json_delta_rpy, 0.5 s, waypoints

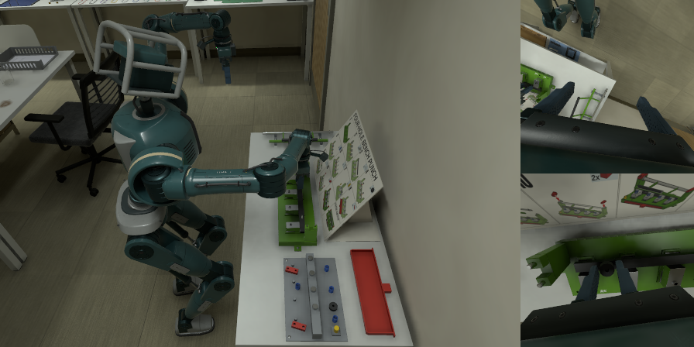R 510 -60 64, 0 0 -100, -7 -100 0, 31. L 304 321 356, 0 0 -100, 0 100 0, 110. Base. Camera 217 -1004 1007, 11 73 -67, 98 -19 -4

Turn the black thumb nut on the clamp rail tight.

{"right": {"position": {"x": -0.1, "y": 0.0, "z": -0.2}, "rotation": {"roll": 0.0, "pitch": 0.1, "yaw": 66.2}}, "base": {"forward": -0.1, "left": -0.2, "turn_left": 0.0}}
